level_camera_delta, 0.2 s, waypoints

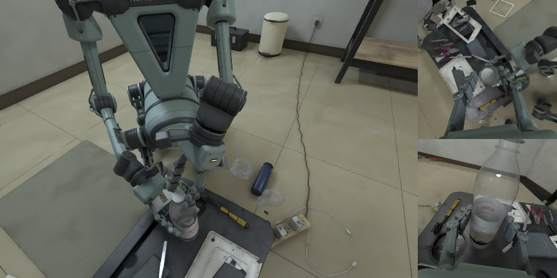R -76 541 214, 76 30 -57, -60 0 -80, 65. L -72 399 215, -39 88 -27, -56 0 83, 50. Camera 892, -1 72 70, 100 2 0

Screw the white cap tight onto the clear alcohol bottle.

R500500500500500500497 L499500499510500486500
